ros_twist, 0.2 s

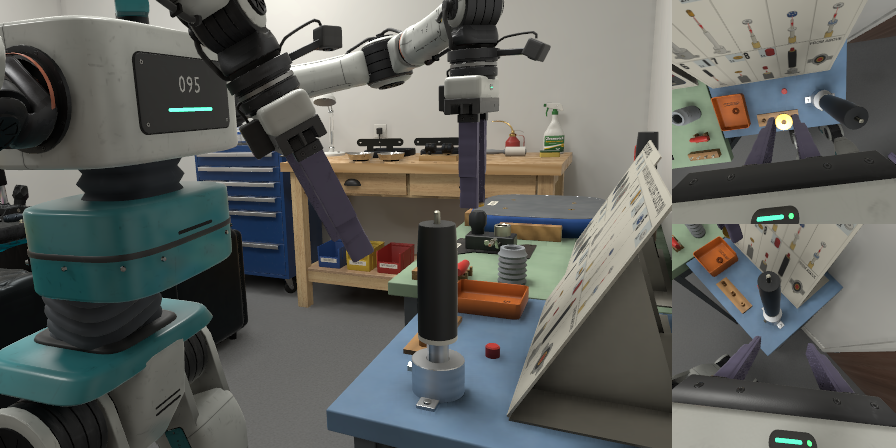R 388 -81 1029, 36 23 -90, 54 -84 0, 84. L 498 155 1036, 0 0 -100, -12 -99 0, 31. Base. Camera 580 -641 1167, -34 92 -20, 94 33 -4

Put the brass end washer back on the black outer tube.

right_twist: {linear: {x: -0.023, y: -0.172, z: 0.133}, angular: {x: -0.08, y: 0.13, z: 0.08}}
right_gripper: {position: 0.084}
left_twist: {linear: {x: -0.046, y: -0.207, z: 0.097}, angular: {x: 0.00, y: 0.00, z: 0.02}}
left_gripper: {position: 0.021}
cmd_vel: {linear: {x: 0.000, y: 0.000}, angular: {z: 0.00}}
